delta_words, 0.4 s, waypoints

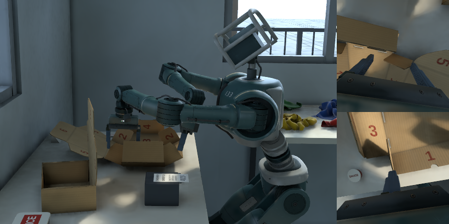R 55 587 1942, -25 97 -1, -1 0 100, 0. L -169 583 1940, -3 100 0, -100 -3 0, 101. Base. Camera 668, 0 22 97, 100 -1 0

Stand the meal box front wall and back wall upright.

R left 42 up 11 tipleft 17 L right 45 up 10 away 2 cw 1 tipright 1 close 1 B500500500
